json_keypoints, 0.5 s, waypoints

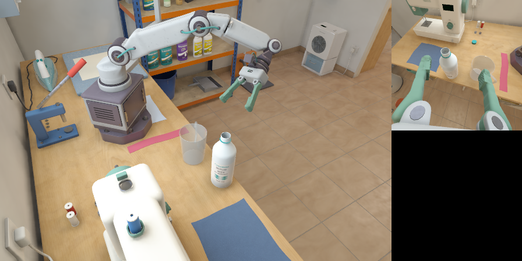R 476 -69 271, -36 -75 -55, -78 57 -26, 100. Camera 547 -769 768, -21 72 -67, 96 28 0
{"arm": {"points": [519.4, 20.4, 337.8, 522.6, -103.6, 286.7, 428.8, -35.3, 256.0]}}

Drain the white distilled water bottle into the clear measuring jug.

{"arm": {"points": [508.4, 31.1, 146.9, 543.8, -96.7, 126.8, 426.2, -72.8, 126.1]}}
